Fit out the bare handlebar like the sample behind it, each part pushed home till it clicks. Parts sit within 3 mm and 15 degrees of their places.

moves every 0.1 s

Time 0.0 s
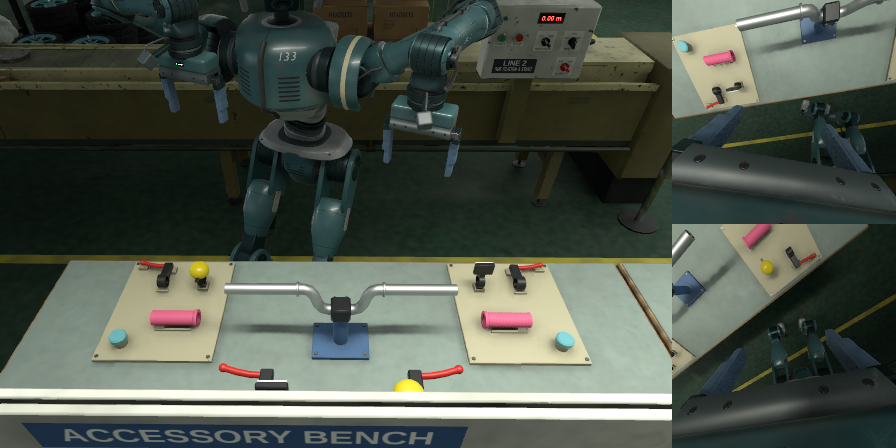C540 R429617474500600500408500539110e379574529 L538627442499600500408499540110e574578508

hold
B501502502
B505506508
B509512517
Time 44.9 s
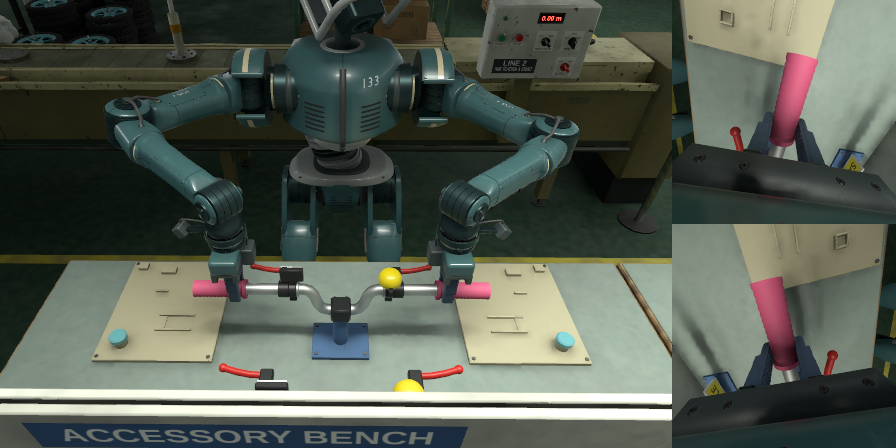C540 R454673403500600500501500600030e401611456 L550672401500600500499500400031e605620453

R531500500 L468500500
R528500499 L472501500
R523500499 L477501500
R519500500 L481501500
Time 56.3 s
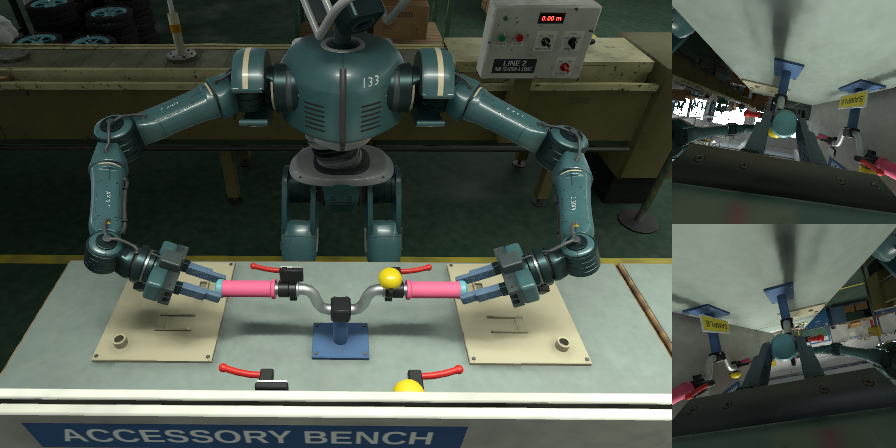C540 R445671403590543499501500600034e382631475 L558670401410543501499499400034e623637473

R498500499 L502500500
R497500499
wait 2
R498500499500500500516 L502501500500500500516
L502500500
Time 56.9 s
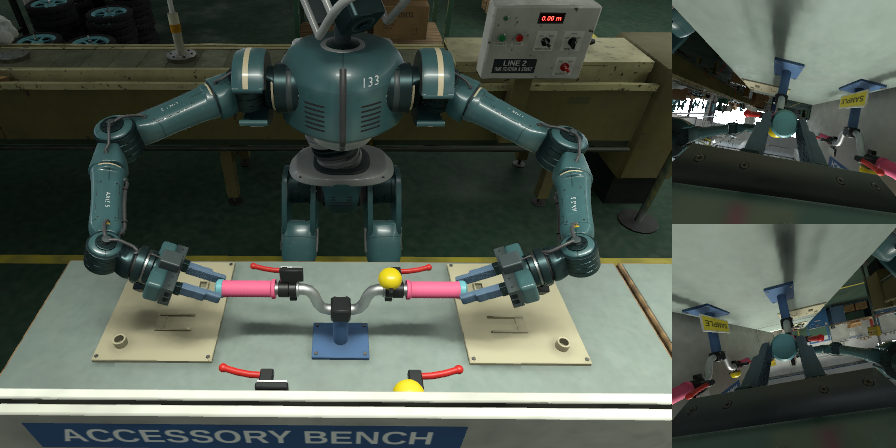C540 R445671402590543499501500600040e382631475 L558670401410543501499499400035e623637473

R494497500 L507498500
R487493501 L514492499
R475483500 L525483499
R467474500 L532474499
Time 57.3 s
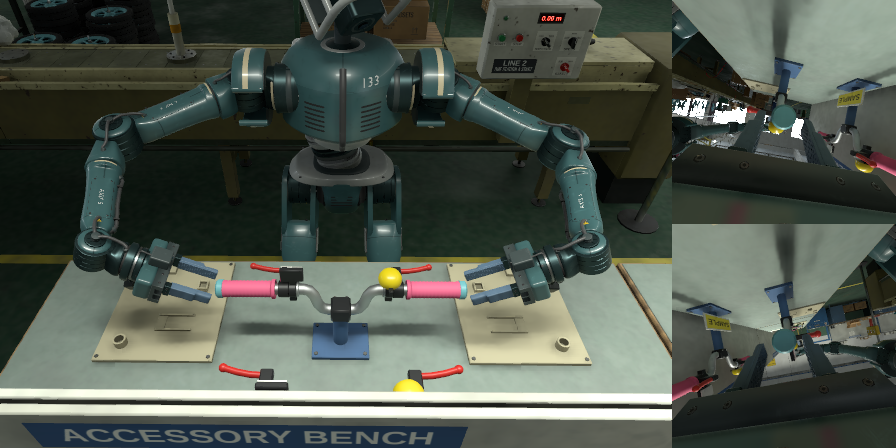C540 R439667402590543499501500600050e381630476 L564667400410543501499499400050e624636474

R467465500 L533466500
R473463501 L527462500
R482469501 L518469500
R490480500 L510480499
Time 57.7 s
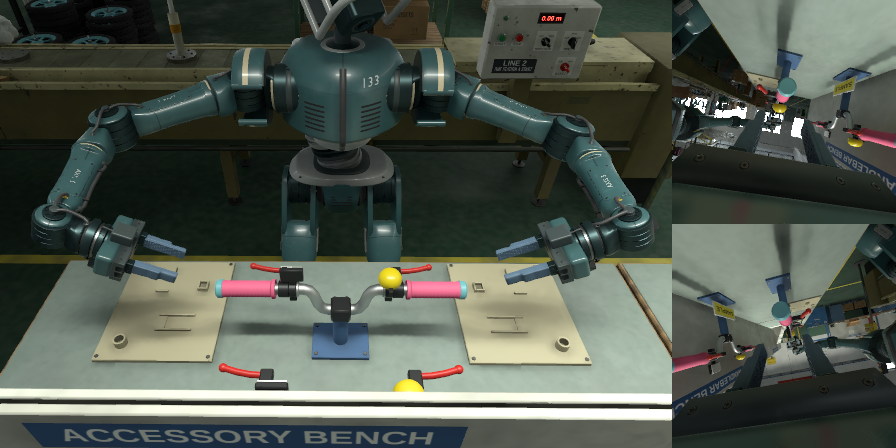C540 R429654403590543499501500600050e379626478 L574654400410543500499499400050e626631475

R496491499 L504491499
hold
L500500500
hold
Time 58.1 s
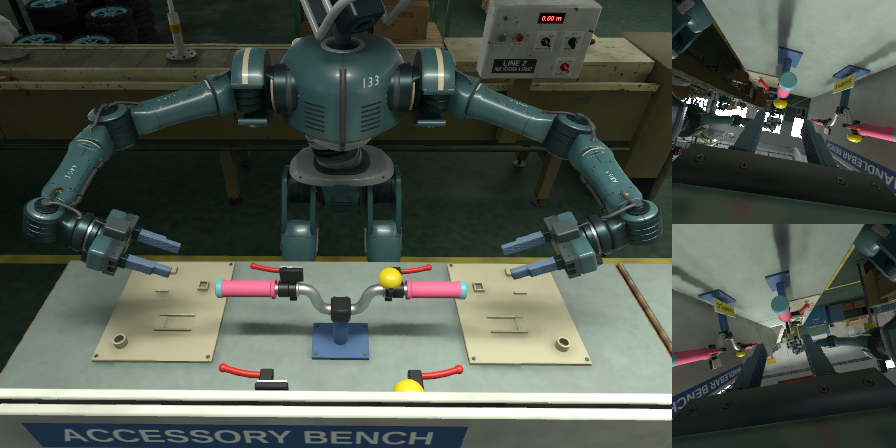C540 R427651402590543499501500600050e379625478 L576650400410543501499499400050e626630475

hold
hold
hold
hold
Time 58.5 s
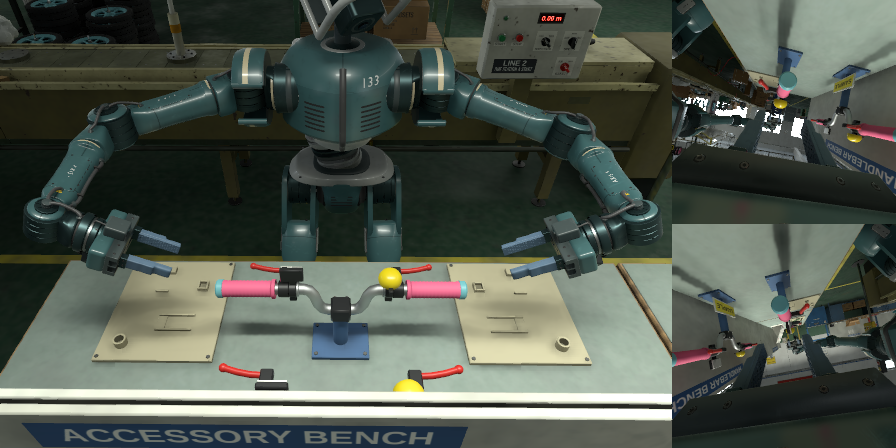C540 R427651402590543499501500600050e380625478 L576650400410543501499499400050e626630475

hold
hold
hold
hold
